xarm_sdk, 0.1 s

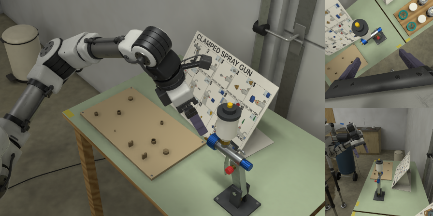R 613 -352 380, 31 -30 -90, -63 -78 4, 110. Base. Camera -36 -702 1030, 63 42 -65, 55 -83 -1
arm.set_servo_cartesian([613.2, -352.3, 380.4, 177.4, -25.1, -37.9])
arm.set_gripper_position(850)
base.move(0.0, 0.0, 0.0)

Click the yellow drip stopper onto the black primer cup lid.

finish()
